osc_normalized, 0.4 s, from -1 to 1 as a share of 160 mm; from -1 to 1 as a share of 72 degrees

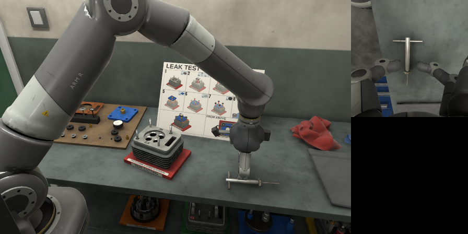R 343 -526 65, 2 -3 -100, 98 -18 2, 30, tips 0 -28 158, 30 123 159, 0 25 160, -30 124 157. Base. Camera -267 -322 622, 86 1 -52, 1 -100 0

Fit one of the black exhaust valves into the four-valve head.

[-0.003, 0.002, 0.033, 0.012, 0.011, -0.001, 0.63, 0.000, 0.000, 0.000, 0.000, 0.000, 0.000, 0.000, 0.000, 0.000, 0.000, 0.000, 0.000, 0.000, 0.000, 0.000]
